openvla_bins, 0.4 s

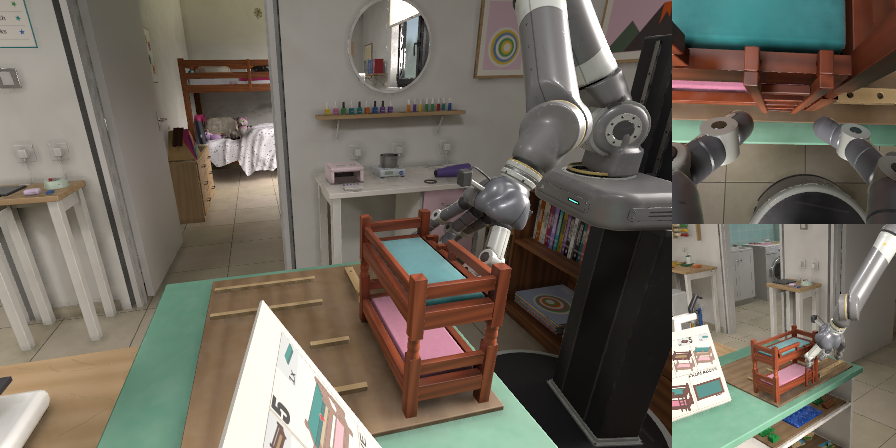R 209 74 651, -52 82 24, -19 -38 91, 50, tips 0 -38 176, 30 104 172, 0 35 178, -30 103 172. Base. Camera 438, -2 -93 -36

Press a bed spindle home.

163 99 125 135 141 99 84 128 128 128 128 137 121 128 128 128 128 138 120 128 128 128
